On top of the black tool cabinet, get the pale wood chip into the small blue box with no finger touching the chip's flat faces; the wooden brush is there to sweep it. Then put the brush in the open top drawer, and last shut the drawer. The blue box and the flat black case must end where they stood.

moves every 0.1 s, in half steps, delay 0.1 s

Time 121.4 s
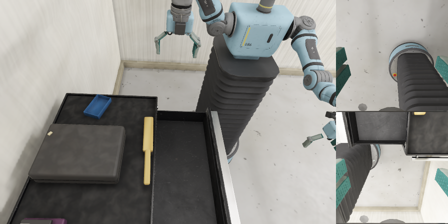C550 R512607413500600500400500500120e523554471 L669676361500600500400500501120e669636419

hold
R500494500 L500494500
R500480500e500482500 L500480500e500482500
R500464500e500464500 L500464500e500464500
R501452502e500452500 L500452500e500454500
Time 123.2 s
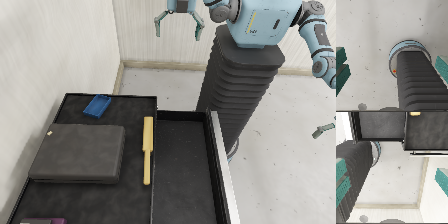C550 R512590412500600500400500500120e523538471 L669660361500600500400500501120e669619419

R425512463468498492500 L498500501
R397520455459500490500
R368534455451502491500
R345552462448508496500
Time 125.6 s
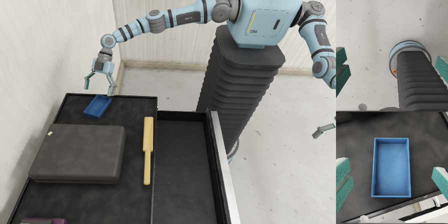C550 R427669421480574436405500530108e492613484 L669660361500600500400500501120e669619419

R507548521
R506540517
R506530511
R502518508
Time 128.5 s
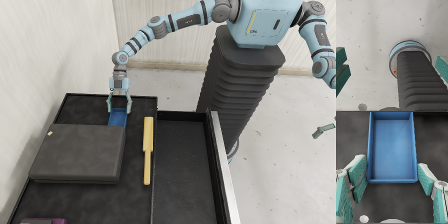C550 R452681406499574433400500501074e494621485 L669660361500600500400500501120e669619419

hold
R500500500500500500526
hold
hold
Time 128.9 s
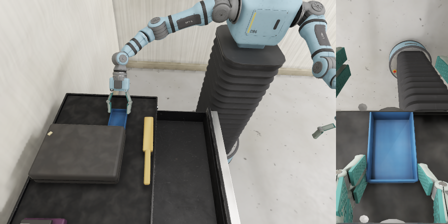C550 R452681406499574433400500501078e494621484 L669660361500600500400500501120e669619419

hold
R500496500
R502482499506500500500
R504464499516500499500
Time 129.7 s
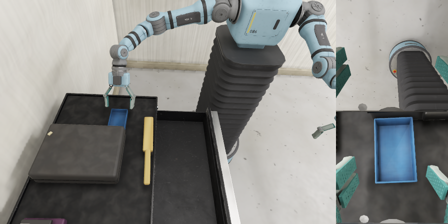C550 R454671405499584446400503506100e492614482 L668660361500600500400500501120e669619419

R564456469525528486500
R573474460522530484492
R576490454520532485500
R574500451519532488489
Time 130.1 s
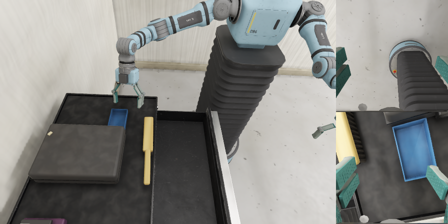C550 R467661399499593463404510527096e495618472 L669660361500600500400500501120e669619419

R566508451517532488500
R560512453517534488492
R551514456516536491500
R540512462514536491492
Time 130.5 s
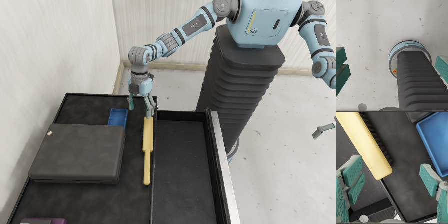C550 R481662389500597476415513551078e506625454 L669660361500600500400500501120e669619419

R528510470513534494500
R519508479511538494500
R509504489506554492500
R503500497501570491500
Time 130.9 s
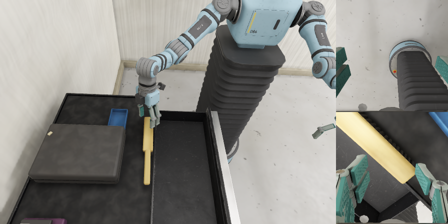C550 R487664382500599486433511574070e515623441 L669660361500600500400500501120e669619419

R500500500499584490500
R500500500498594486500
R500500500499600485500
R501500502499604485500
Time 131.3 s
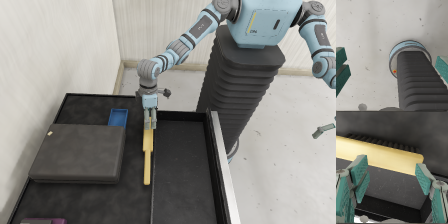C550 R488664381500599486488514598070e516623440 L669660361500600500400500501120e669619419

R500500500499604485500
R500500500499602485500
R500498500499602485500
R501498502499600485500
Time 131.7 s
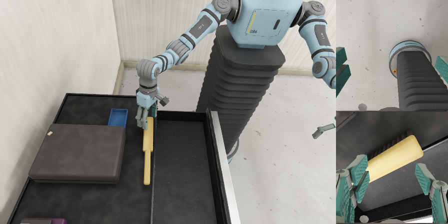C550 R488664381500599486561511579070e516623440 L669660361500600500400500501120e669619419

R501500502499592485500
R500500500500578487500
R500500500501558491500
R500500500501540496500
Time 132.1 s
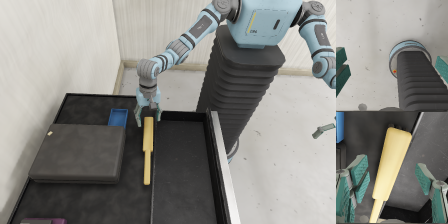C550 R488664381501599486597503522070e515623440 L669660361500600500400500501120e669619419

R500498500499522498500
hold
R501500502
hold
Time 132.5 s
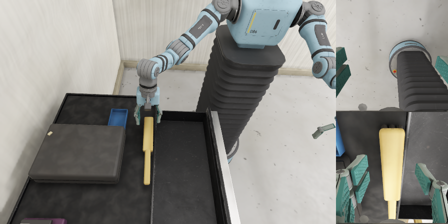C550 R488664381500599486600500503070e516623440 L669660361500600500400500501120e669619419

R500502500
R501512502
R501524502500500500494
R501540502500498500500
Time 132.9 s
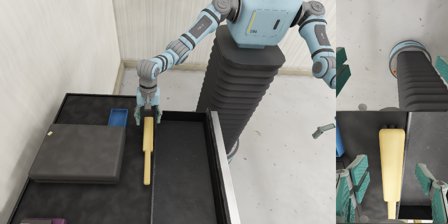C550 R488665381500599486600500503070e516624440 L669660361500600500400500501120e669619419

R501548502500498500492
R501542502
R500528500
R502514499
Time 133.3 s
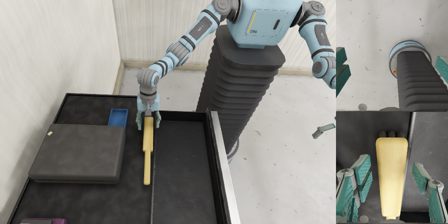C550 R488674382501599486600500504062e516627441 L669660361500600500400500501120e669619419

hold
hold
R501500502500500500460
R501500502500500500460
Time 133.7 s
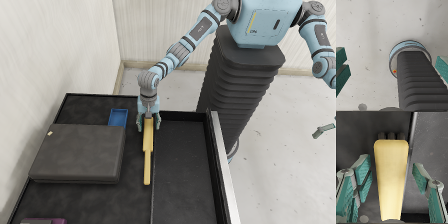C550 R488676382500599486600500504062e517627442 L669660361500600500400500501120e669619419

R500500500500500500460
R500498500500500500460
R500498500500500500460
R500498500500500500490
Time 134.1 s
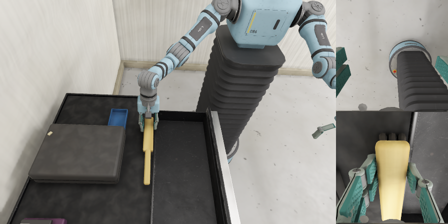C550 R488676382500599486600500504042e517627442 L669660361500600500400500501120e669619419

R500498500500500500490
R503500501500500500490
hold
hold
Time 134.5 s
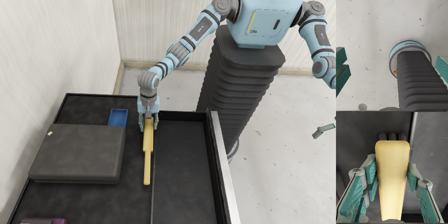C550 R488676382500599487600500504041e517627442 L669660361500600500400500501120e669619419

R500498500
hold
hold
hold
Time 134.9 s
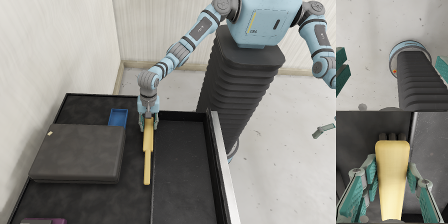C550 R488676382500599487600500504041e517627441 L669660361500600500400500501120e669619419

R499484503
R496468506497498499500
R486454515497488499500
R478448530500476500500
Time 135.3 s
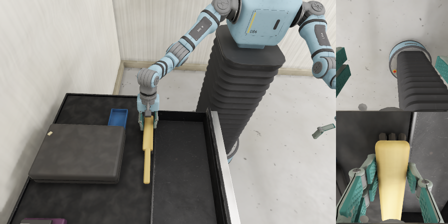C550 R487673382500599486600500504041e516627442 L669660361500600500400500501120e669619419

R470460543502468499500
R464480552502464499500
R463492556500462500500
R463496556500462500500
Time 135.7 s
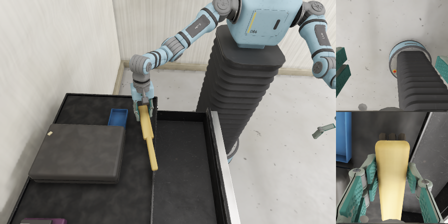C550 R481665390504599487596500526041e509624448 L669660361500600500400500501120e669619419

R462498558500462500500
R464498558500462500500
R466498557500462500500
R466498557502464499500
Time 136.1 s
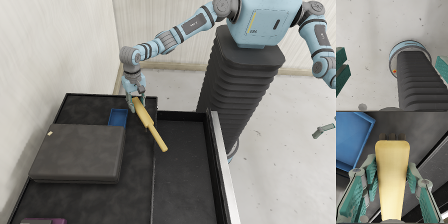C550 R473665402507599488585500553041e502622458 L668660361500600500400500501120e669619419

R462502558503464501500
R463510556501464502500
R467532542501470502500
R475550527500480500500
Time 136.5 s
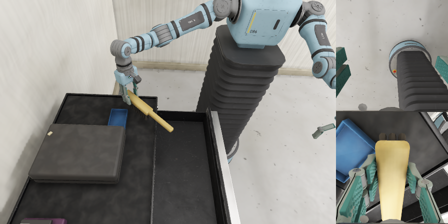C550 R466666414511599490567500574041e497619466 L669660361500600500400500501120e669619419

R485548511
R494534500501498502500
R499516496
hold
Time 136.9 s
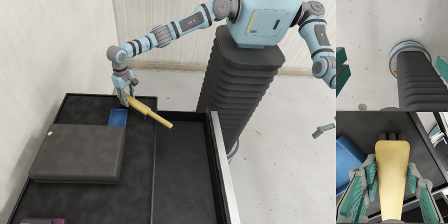C550 R462676418512599492560500580041e498620465 L668660361500600500400500501120e669619419

hold
hold
hold
hold
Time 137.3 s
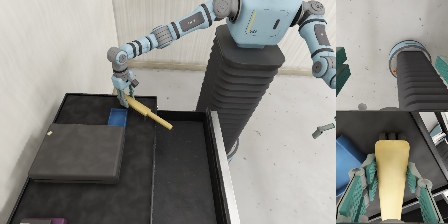C550 R462676418511599492560500580041e498621464 L669660361500600500400500501120e669619419

R500500500500500500524
hold
hold
hold
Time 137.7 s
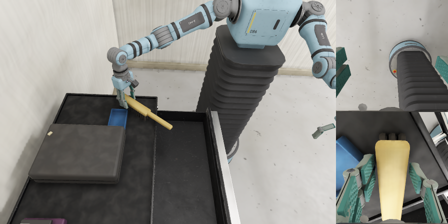C550 R462676418511599492560500580061e499621464 L669660361500600500400500501120e669619419

hold
hold
R505498496501500504500
R515498489504500511500
R529498480508500518500
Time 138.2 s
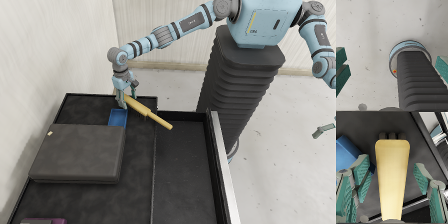C550 R462676417510599492560500580066e498621465 L669660361500600500400500501120e669619419

R543498469511502526500
R553500462512502532500
R555502461515502533500
R552504460517502532500
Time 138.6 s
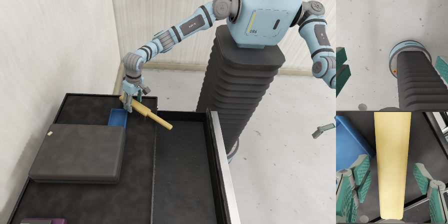C550 R470676411491600500560506580066e502628465 L669659361500600500400500501120e669619419

R550508461518504530500
R550510461519504527500
R551508462522502529500
R553506464524502528500
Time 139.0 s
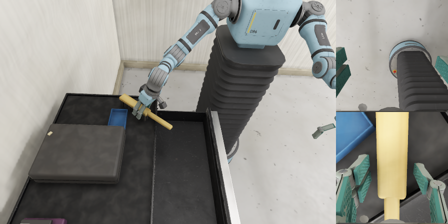C550 R481677403469594513560509579066e516638451 L669660361500600500400500501120e669619419

R555504461526502527500
R553502462525502526492
R548500466524500524500
R539498473519498519488
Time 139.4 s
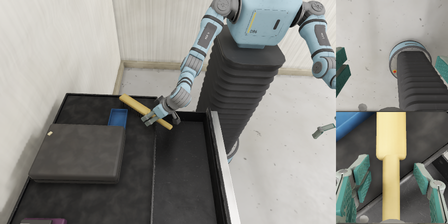C550 R492678395452582530561507579065e535638435 L669660361500600500400500501120e669619419

R527498481513498513500
R516500491506498506500
R505500496
hold
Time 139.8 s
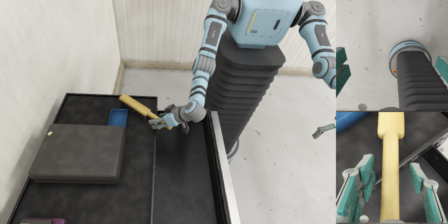C550 R498678391443573538560505580053e544631427 L669660361500600500400500501120e669619419

hold
R500500500500500500460
R500500500500500500460
R500500500500500500460
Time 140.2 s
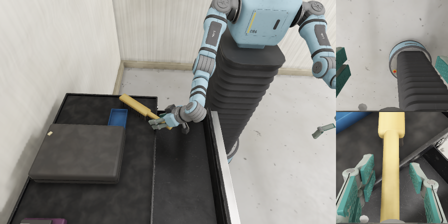C550 R498678391443573538560505580052e544631427 L669660361500600500400500501120e669619419

R501500502500500500460
hold
hold
hold
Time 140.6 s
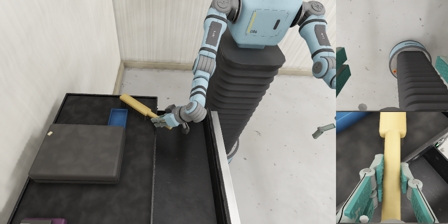C550 R498678391443573538560505580021e544631427 L669660361500600500400500501120e669619419

hold
R501486502504500505500
R499470503507500508500
R496450501509500510500
R489434499510498511500
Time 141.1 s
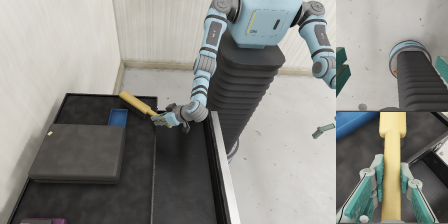C550 R498674391441570540559504580021e545630427 L669660361500600500400500501120e669619419

R465436495507484508500
R441450494504472501500
R429466496504466499500
R430476499504466499500
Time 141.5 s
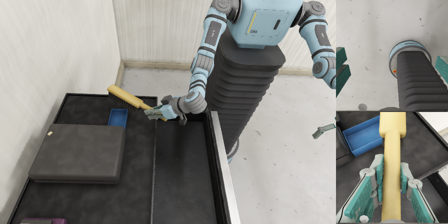C550 R489662389434567533547502588021e542630428 L669660361500600500400500501120e669619419

R435480502504466499500
R437478501503466497500
R440478503503466497500
R440480503501466497500
